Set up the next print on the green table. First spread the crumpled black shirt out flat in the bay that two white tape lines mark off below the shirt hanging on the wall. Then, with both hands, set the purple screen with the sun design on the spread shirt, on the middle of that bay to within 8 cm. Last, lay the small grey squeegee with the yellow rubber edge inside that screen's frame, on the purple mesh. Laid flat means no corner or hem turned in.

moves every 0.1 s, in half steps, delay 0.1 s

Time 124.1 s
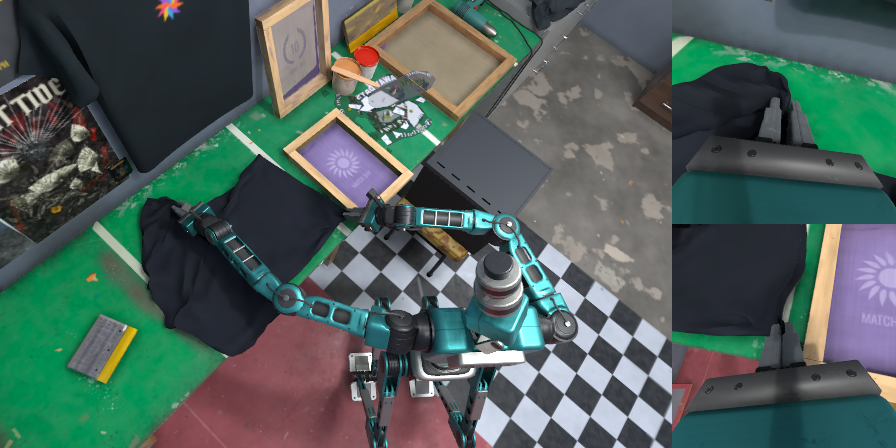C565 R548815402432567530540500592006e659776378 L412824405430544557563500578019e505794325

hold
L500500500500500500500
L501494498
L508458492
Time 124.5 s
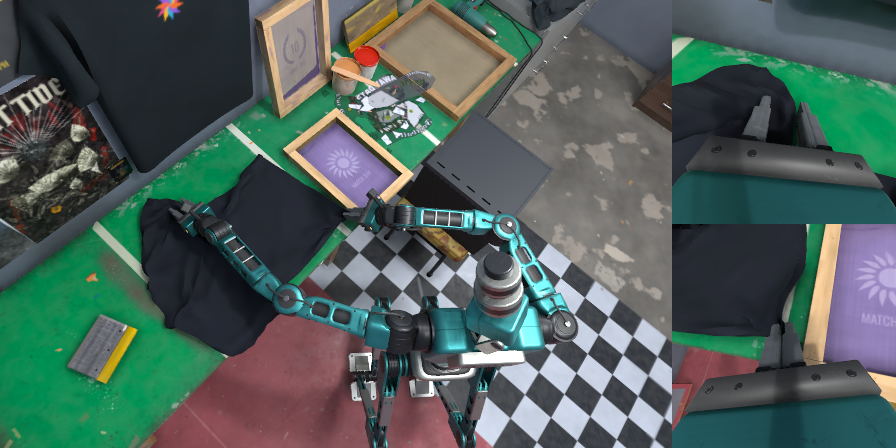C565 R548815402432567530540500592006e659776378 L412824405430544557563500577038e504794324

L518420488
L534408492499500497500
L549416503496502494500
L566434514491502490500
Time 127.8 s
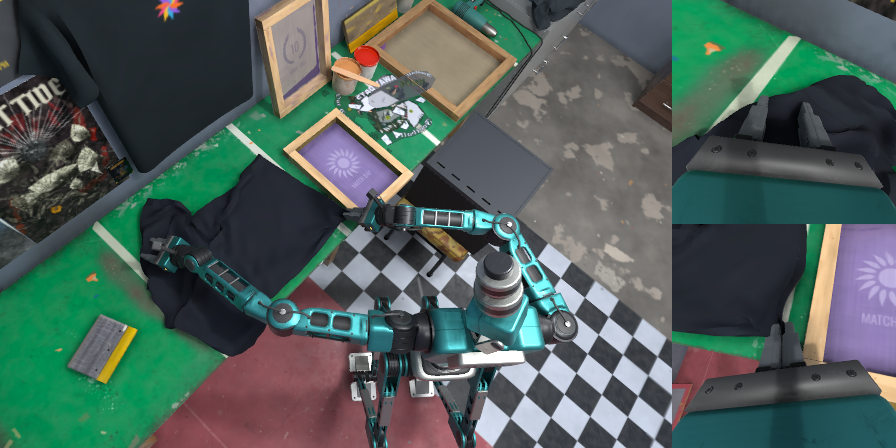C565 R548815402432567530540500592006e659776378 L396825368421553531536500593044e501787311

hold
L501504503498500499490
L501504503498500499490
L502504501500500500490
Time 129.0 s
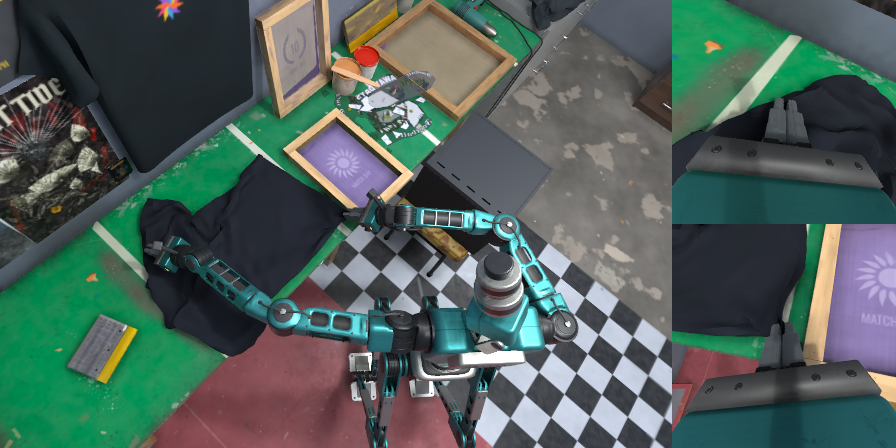C565 R548815402432567530540500592006e659776378 L396825368420553529535500594003e501787311

L501504503501500498495
hold
hold
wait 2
L502496501500502500540
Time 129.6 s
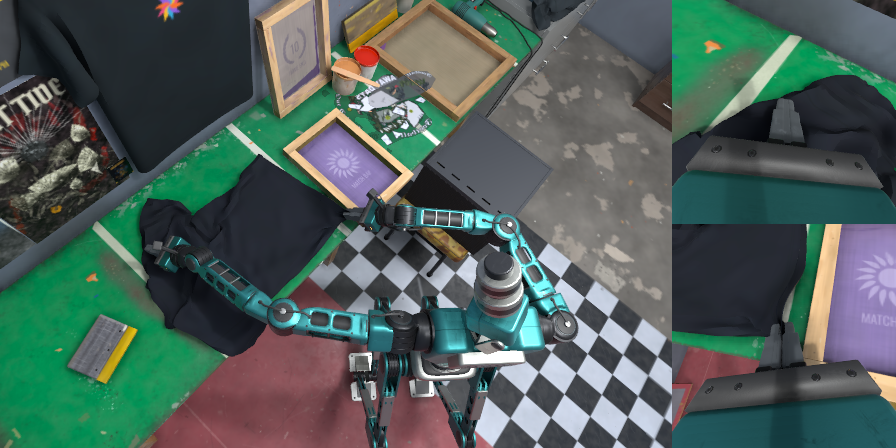C565 R548815402432567530540500592006e659776378 L396825368420553530535499594000e501787311

L502490501500502500540
L500484500498500499540
L499484502500500500540
L500492500500500500533
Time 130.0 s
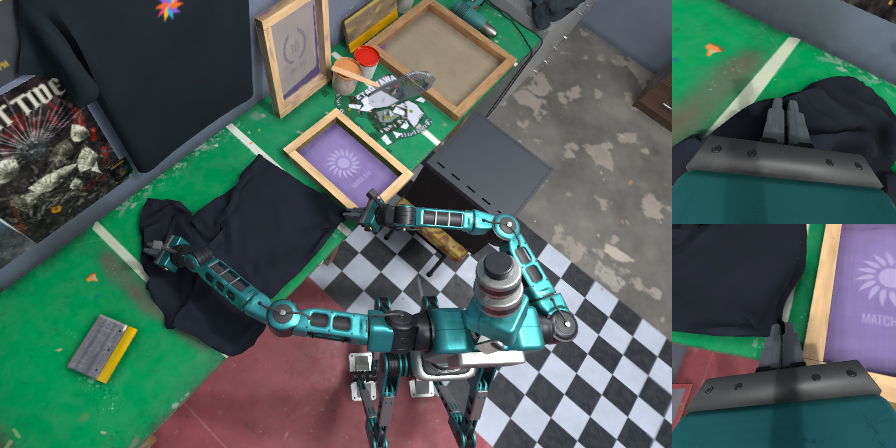C565 R548815402432567530540500592006e659776378 L396823368421553530535500594017e500786311

L500498500
L502508501
L502516501
L500520500
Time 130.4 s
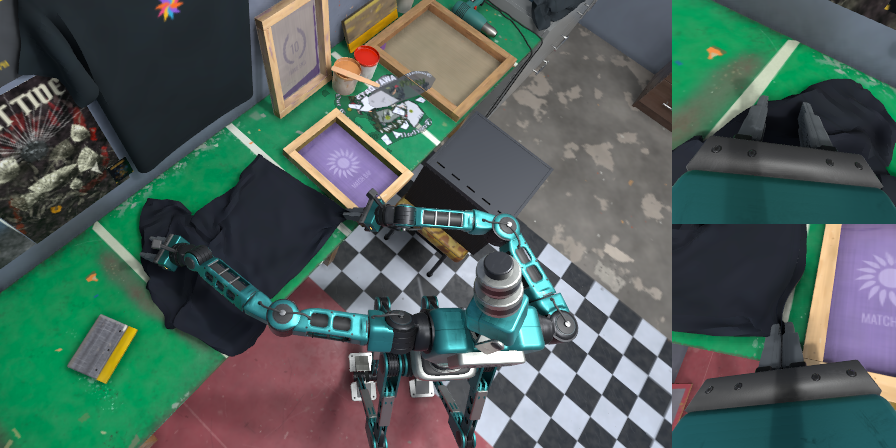C565 R548815402432567530540500592006e659776378 L397823368421553530535500594046e500787311

L500520500
hold
L500510500
hold
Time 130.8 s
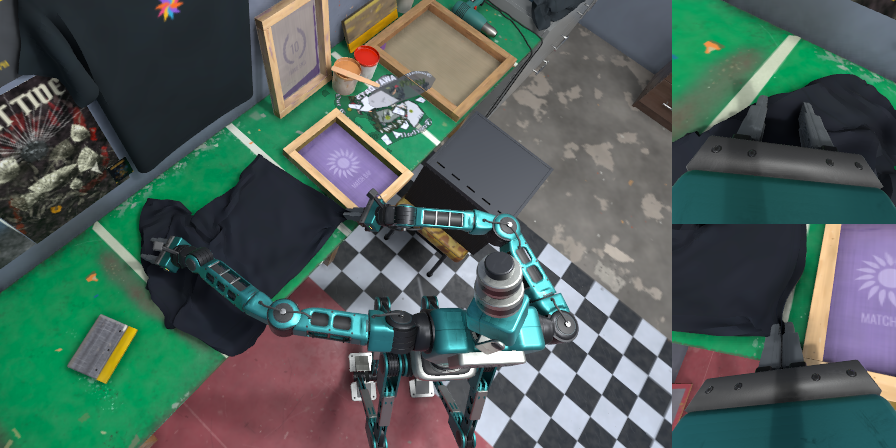C565 R548815402432567530540500592006e659776378 L396825368420552530535499594046e501787311

L500510500499500497490
L500510500499500497490
L500510500498500499490
L500510500498500499490
L501510503499500497490
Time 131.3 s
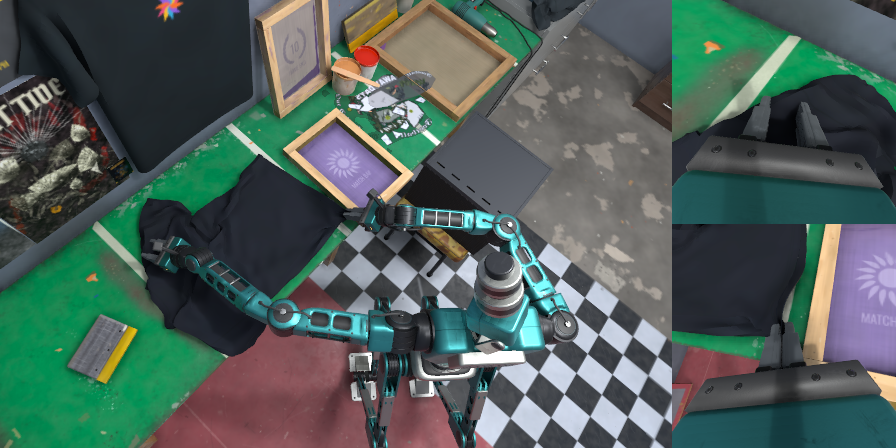C565 R548815402432567530540500592006e659776378 L396825368420552530535500594036e501787311

L501510503499500497490
L502510501499500497490
L500510500499500497490
L500510500499500497491
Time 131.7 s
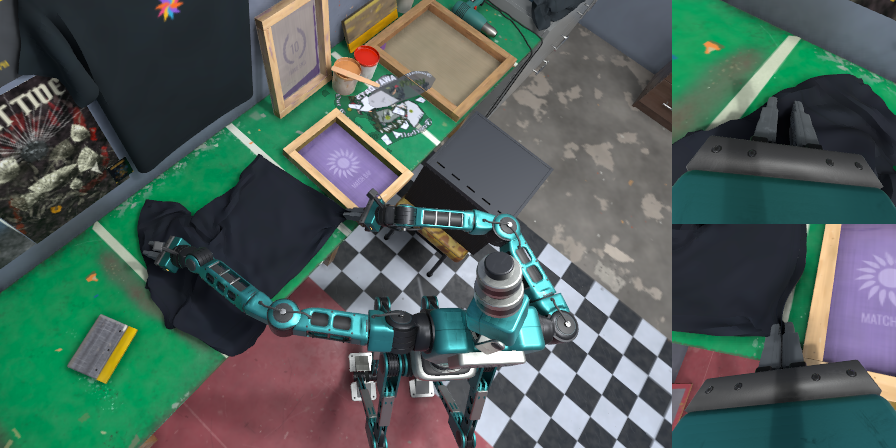C565 R548815402432567530540500592006e659776378 L396825368420552531535499594018e501787311

L501510503498500499492
L501510503498500499495
hold
hold
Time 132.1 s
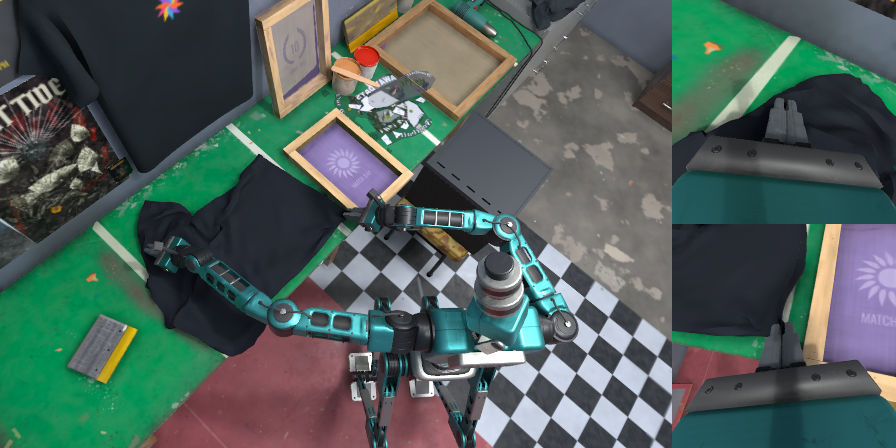C565 R548815402432567530540500592006e659776378 L396825368420552530535500594001e501787311

hold
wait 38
L495492487499498497500
L486474470499494497500
L479470457501492503500
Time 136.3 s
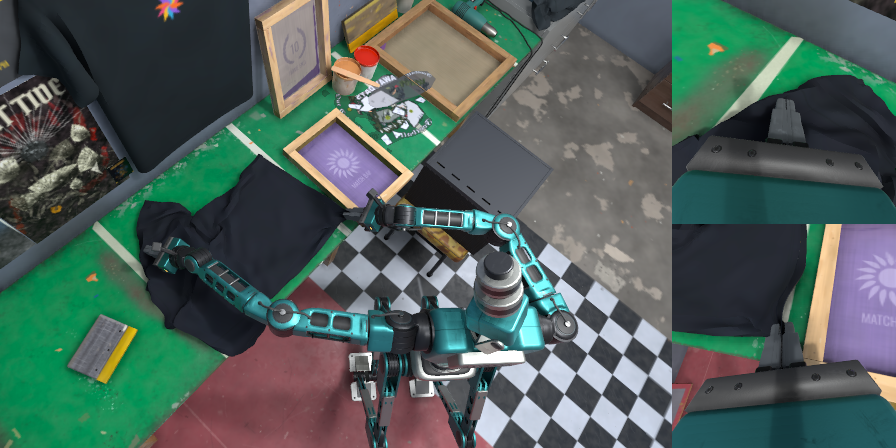C565 R548815402432567530540500592006e659776378 L395824366420553529534500594000e500787311

L479482452502492505500
L478496450501492507500
L478504450501492507500
L482516456502492505500
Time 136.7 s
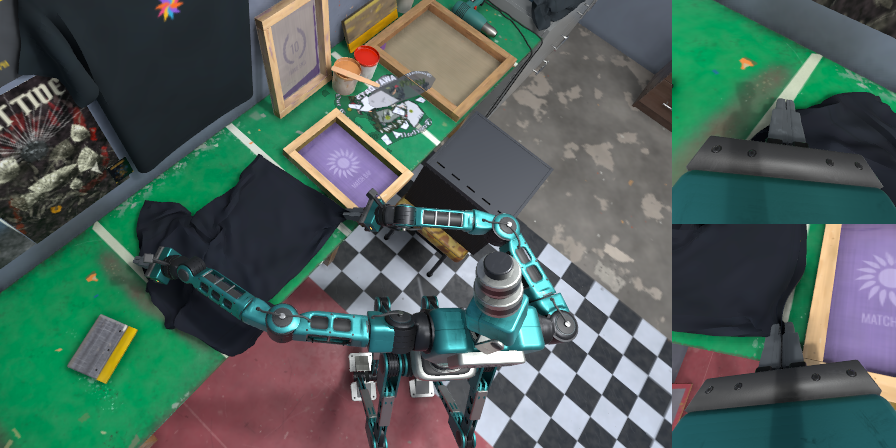C565 R548815402432567530540500592006e659776378 L390821356416549525528500596000e500784307

L488526467501494503538
L496518483
L500506496
hold
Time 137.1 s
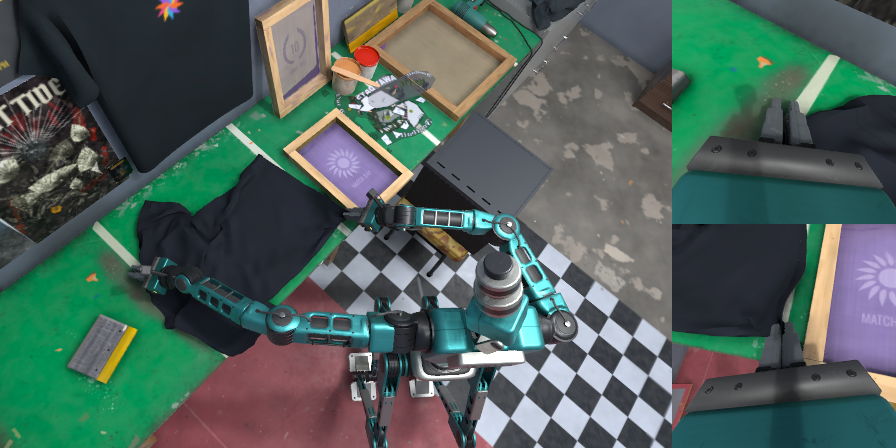C565 R548815402432567530540500592006e659776378 L388824350415547522525500597016e500785306

hold
hold
L503492499
L510456498
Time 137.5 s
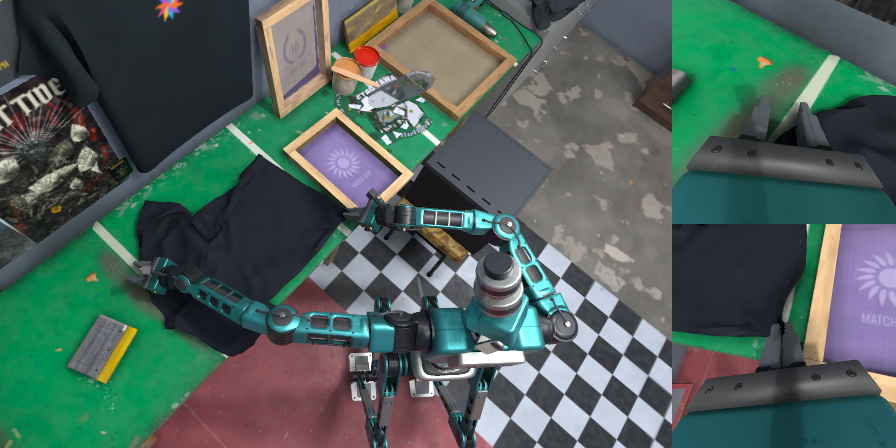C565 R548815402432567530540500592006e659776378 L388824350415547522525500597038e500785306

L519416495
L525398493
L522404494
L512444496e506480474
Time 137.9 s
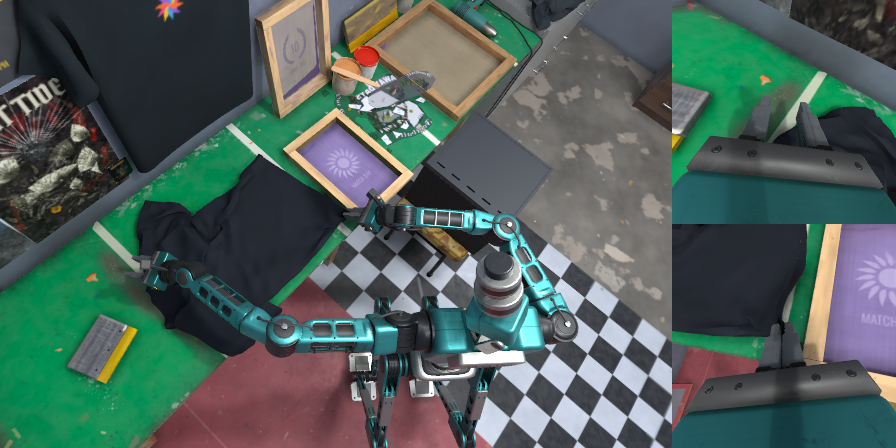C565 R548815402432567530540500592006e659776378 L392806349414547522525500597038e500774297

L504482500
hold
hold
hold
hold
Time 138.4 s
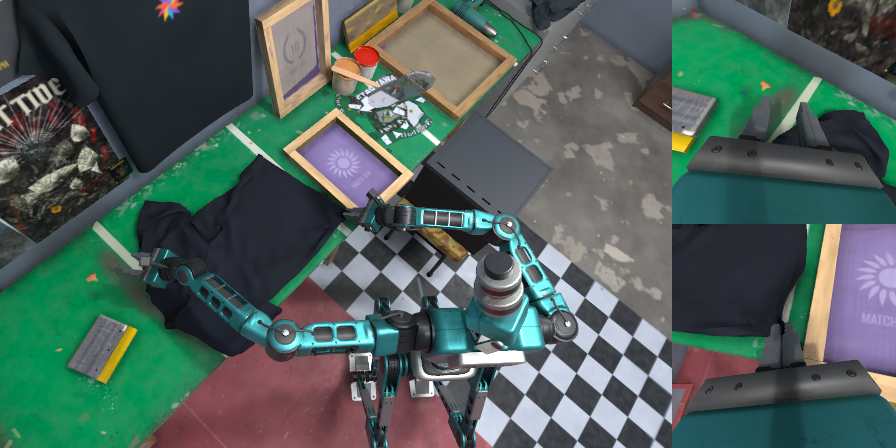C565 R548815402432567530540500592006e659776378 L393802348415547522525500597038e501772294

hold
L515512500496500488510
L532524502494500474500
L538526503493502469500
L538530503493502469500
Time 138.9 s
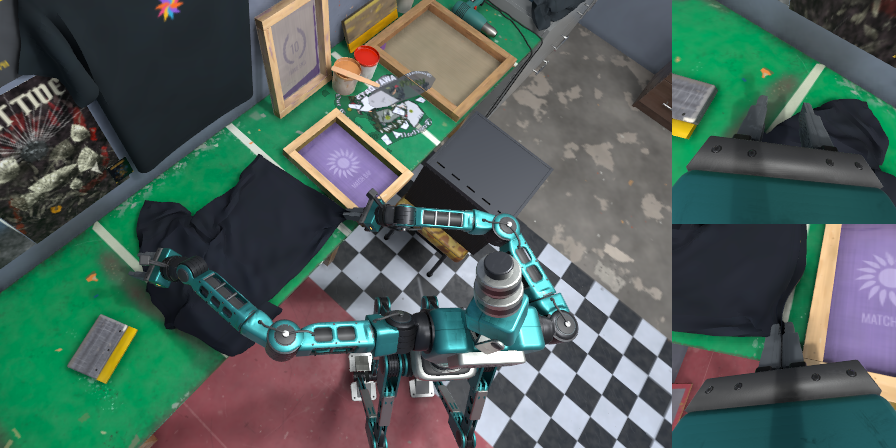C565 R548815402432567530540500592006e659776378 L399806349423561520525500597048e501772294

L533536503491502470500
L526546506493502471500
L506562507495502481500
L486570507497500492500
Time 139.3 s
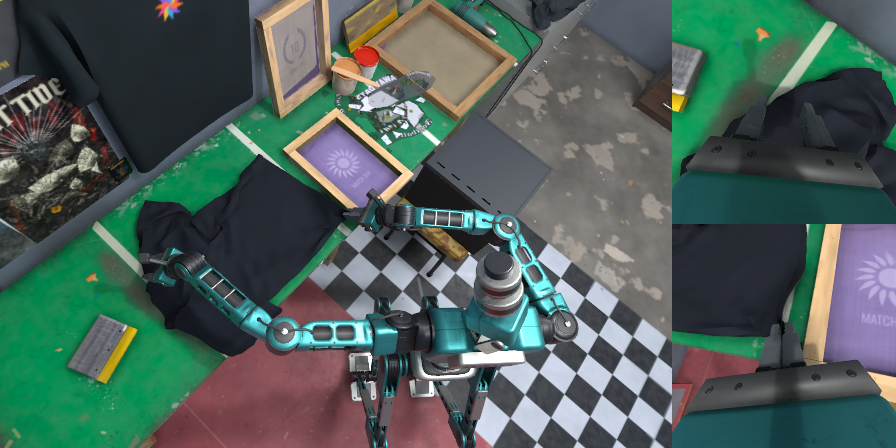C565 R548815402432567530540500592006e659776378 L404814350436575518527499596048e500774297

L485562505499500497500
L495544502
L499522497
hold
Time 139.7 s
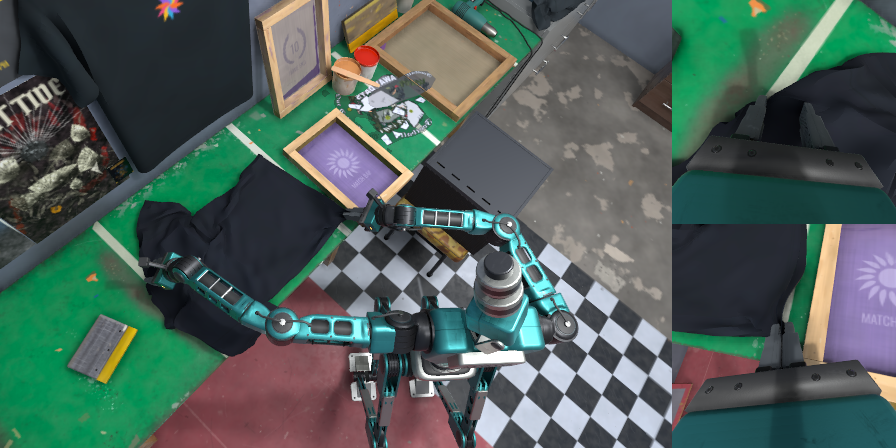C565 R548815402432567530540500592006e659776378 L402826350438576518527500596048e500781304

hold
L500504500500500500490
L500504500500500500490
L500504500498500499490
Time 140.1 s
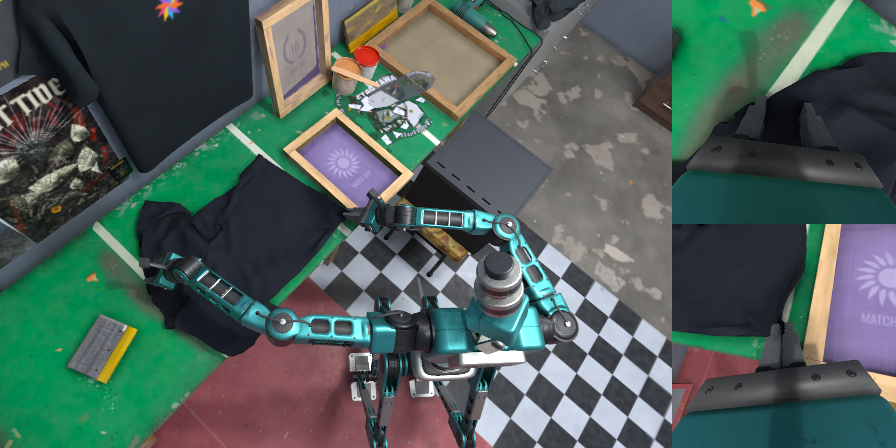C565 R548815402432567530540500592006e659776378 L402826350438576518527500596048e500780303

hold
L500504500501500498490
L500504500501500498490
L499504502500500500490
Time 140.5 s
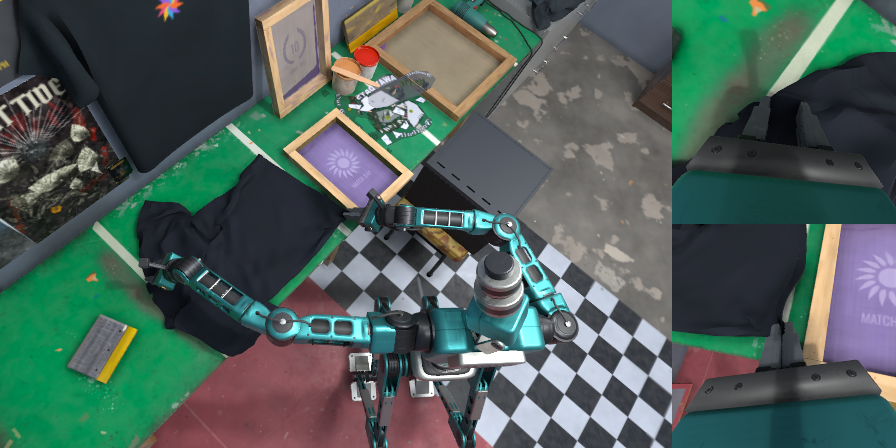C565 R548815402432567530540500592006e659776378 L402826350438576518527499596035e500781304

L501504503500500500490
L500504500500500500490
L500504500498500499490
L500504500498500499490
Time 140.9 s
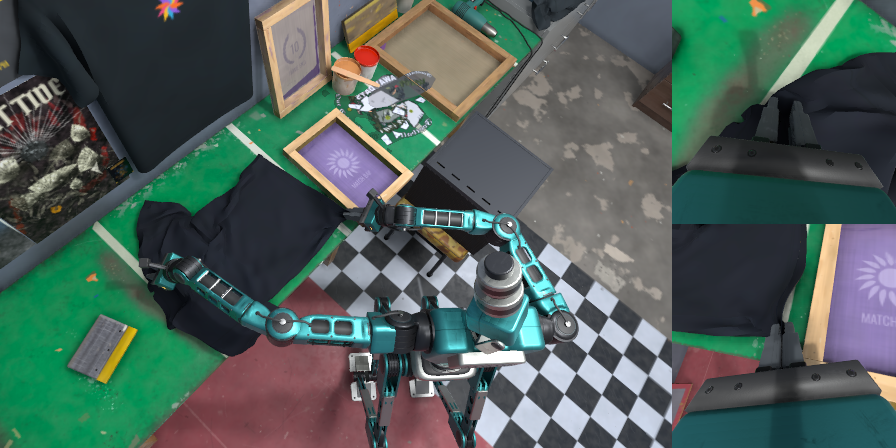C565 R548815402432567530540500592006e659776378 L402826350438576518527500596016e500780303

L501504503500500500492
L499504502500500500495
hold
hold
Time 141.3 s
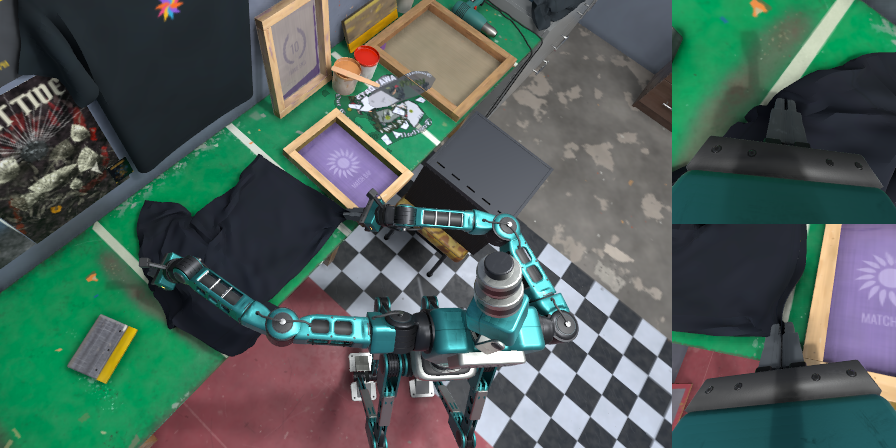C565 R548815402432567530540500592006e659776378 L402826350438576517527500596002e500781304

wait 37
L492474492501498503500
L481450479503496508500
L467460460505492515500
L458492455505492519500
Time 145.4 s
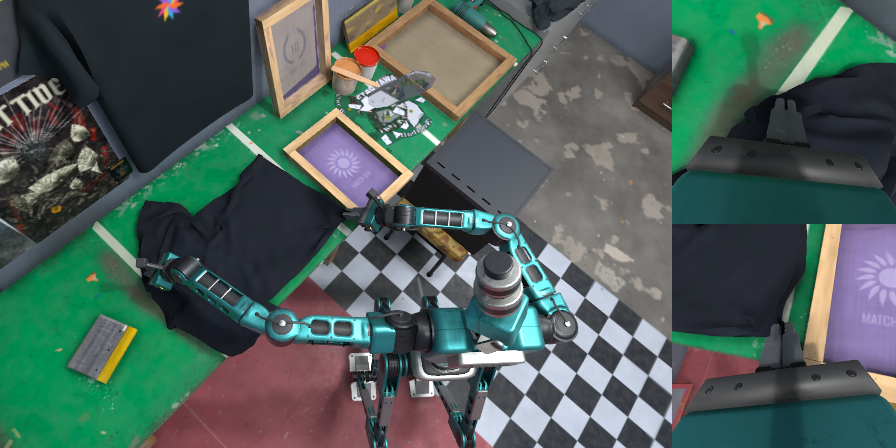C565 R548815402432567530540500592006e659776378 L400821348435574517525500597002e500779303

L466524462503494519500
L478538476503496514536
L489526489
L497510497
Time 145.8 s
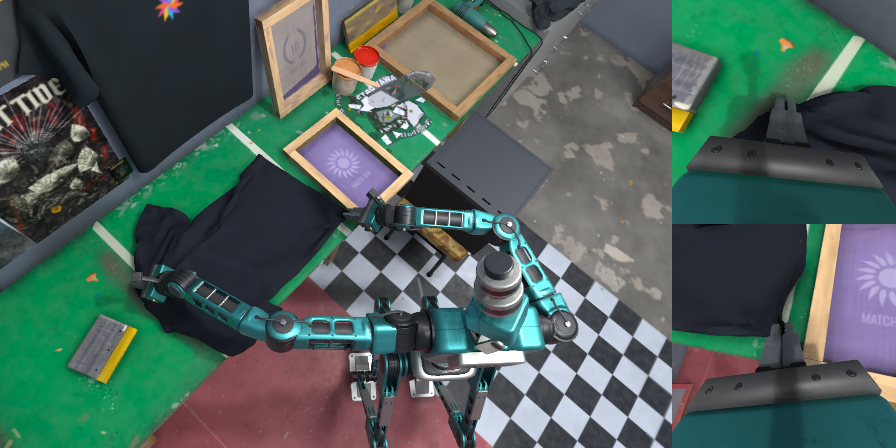C565 R548815402432567530540500592006e659776378 L392824340425564516521500598007e500779301

hold
hold
L500500500
L502494501
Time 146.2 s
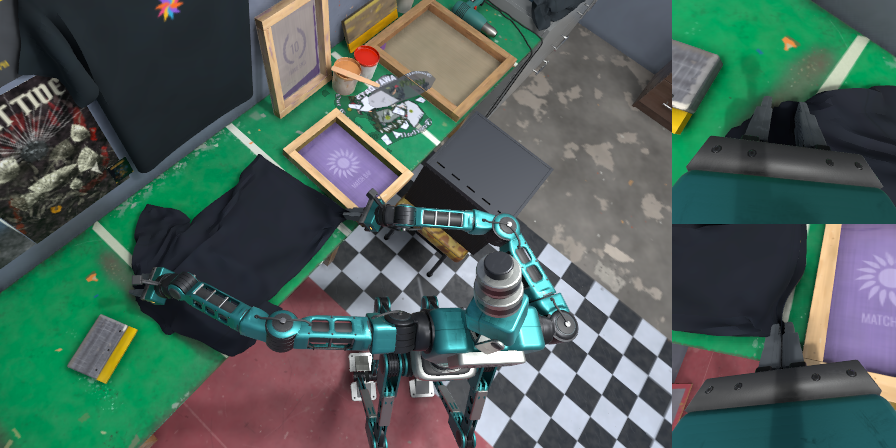C565 R548815402432567530540500592006e659776378 L392825340425564516521500598038e500779301

L507468499
L512438496
L514424497
L513426499500498500500
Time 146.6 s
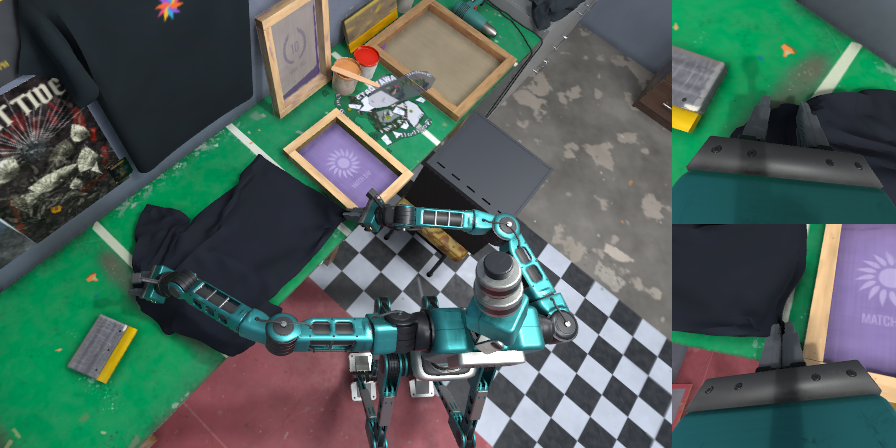C565 R548815402432567530540500592006e659776378 L394818339425564516521500598038e500774297

L512426496e504480480
L512430496
L507458499
L502488501
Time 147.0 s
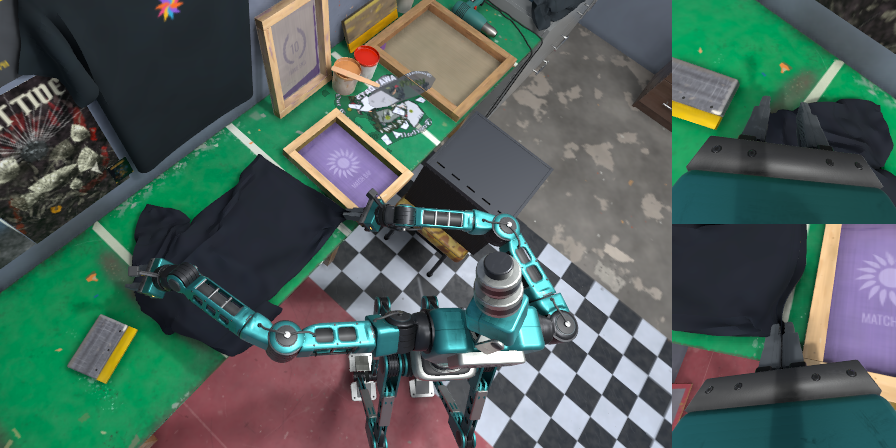C565 R548815402432567530540500592006e659776378 L397801339425564515520500598038e501769293

hold
hold
L500500500
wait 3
L526504537499508497510
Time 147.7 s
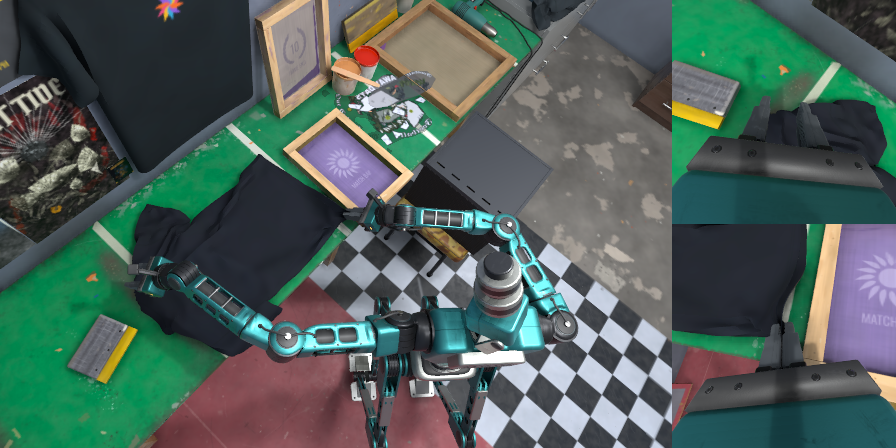C565 R548815402432567530540500592006e659776378 L397800339425564515520500598038e501768292

L554510574498516495500
L562512586496518494500
L561512584497516492500
L562514586497516492500
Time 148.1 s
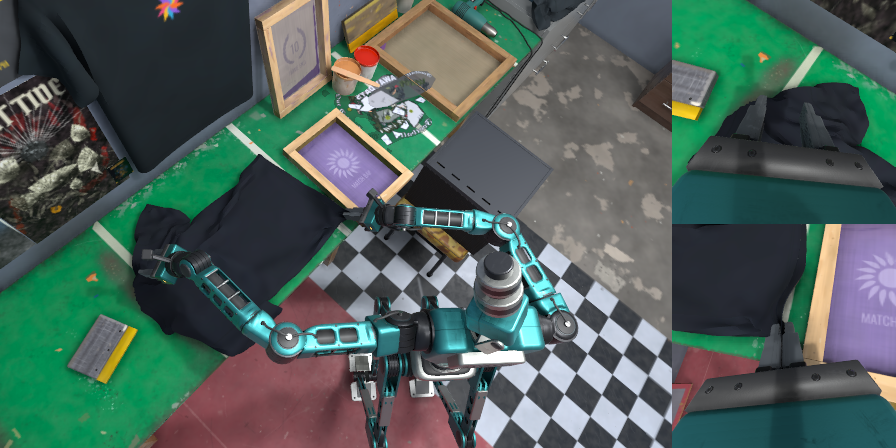C565 R548815402432567530540500592006e659776378 L406801351429567521529501596048e501767292

L562512586499518493500
L560512585499518493500
L561512584497518492500
L562514586497518492500
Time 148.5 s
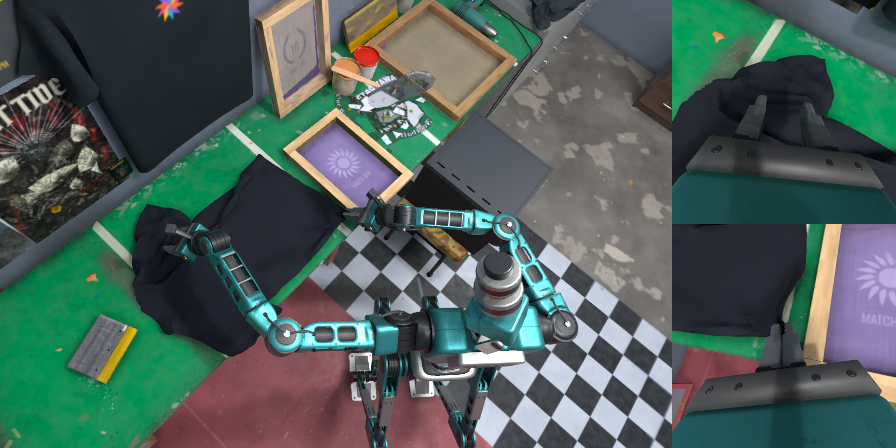C565 R548815402432567530540500592006e659776378 L422804373437572529543501590048e500774299

L560514585499516493500
L556524584498516495500
L546538577498514495500
L520562556500510496500e507536542
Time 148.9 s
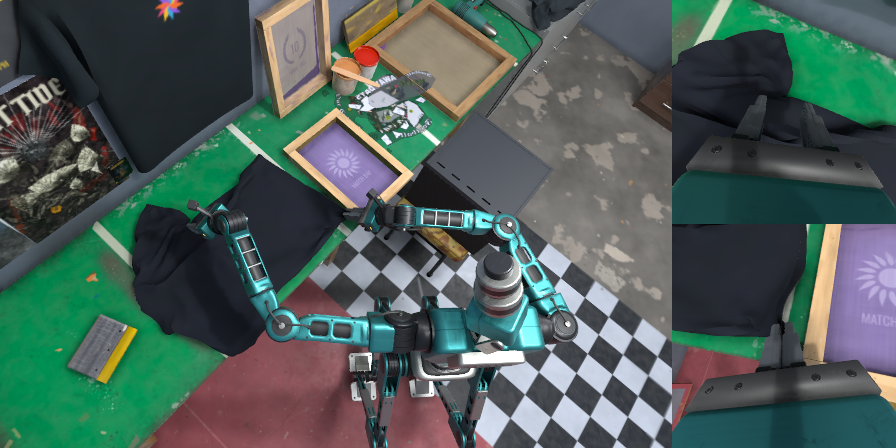C565 R548815402432567530540500592006e659776378 L435809391444575535554500584048e501786311

L498580532e503520523
L493572512500502500500e502518510
L497552503e501510498
L499526497e500506496
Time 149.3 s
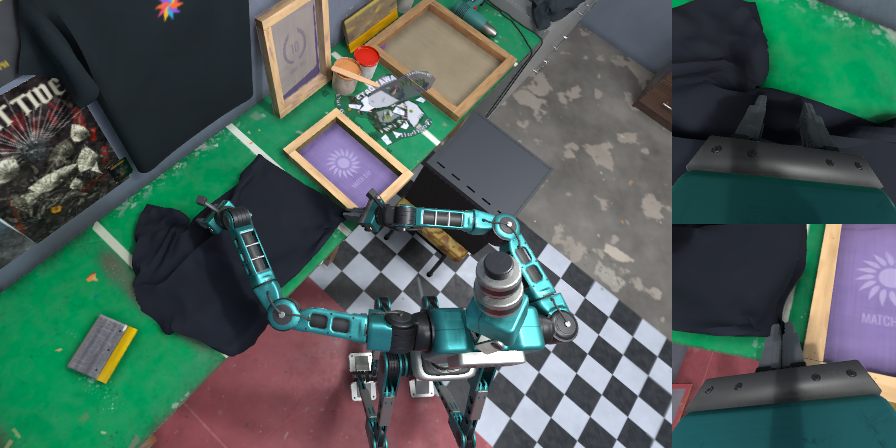C565 R548815402432567530540500592006e659776378 L436824398447576537557500582048e501790314

Le499500497
hold
L500502500500500500490
L500502500500500500490
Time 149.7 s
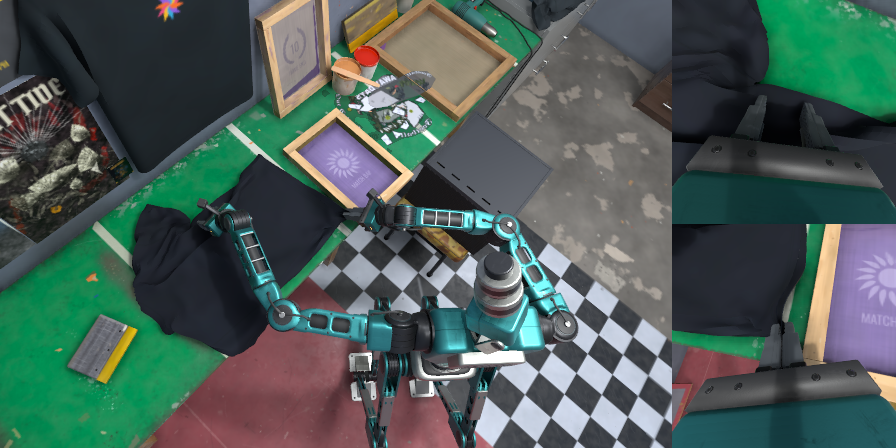C565 R548815402432567530540500592006e659776378 L436826397447576537557500582048e501790313

L500502500498500499490
L500502500498500499490
L500502500500500500490
L498502499500500500490
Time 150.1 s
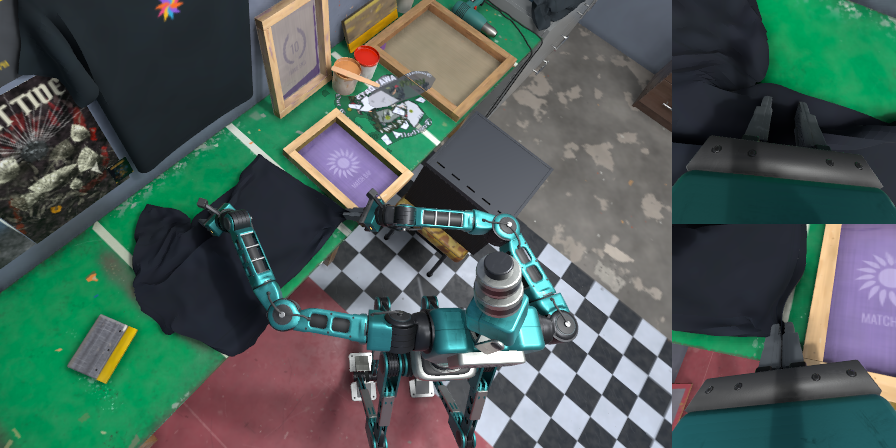C565 R548815402432567530540500592006e659776378 L436826397447576537557500582029e501790313

L498502499500500500490
L500502500500500500490
L500502500500498500490
L500502500500500500494
